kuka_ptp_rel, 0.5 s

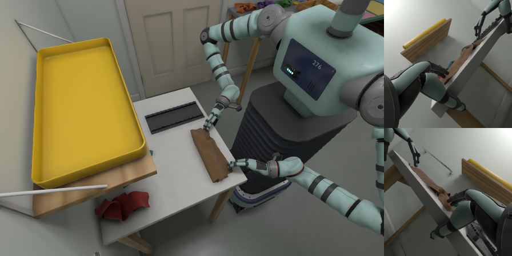R joints 44 58 -99 124 -40 -73 134, 364 -111 -4, 55 33 -77, 66 38 64, 75, tips 13 -5 105, 18 83 106, 4 83 105. L joints 25 59 -79 125 -47 -58 121, 359 119 -5, 56 -31 -77, -67 38 -64, 76, tips 13 5 105, 18 -83 106, 3 -83 105. Torso joints 227. Base. Camera 676 337 709, -26 -53 -80, -91 40 3

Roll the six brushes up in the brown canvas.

R: PTP_REL {A1 0.06, A2 -0.64, A3 -0.21, A4 -1.50, A5 -0.53, A6 0.31, A7 0.88}
R: GRIP(74.9)
L: PTP_REL {A1 0.04, A2 -0.55, A3 0.01, A4 -1.40, A5 -0.81, A6 0.56, A7 0.78}
L: GRIP(75.2)
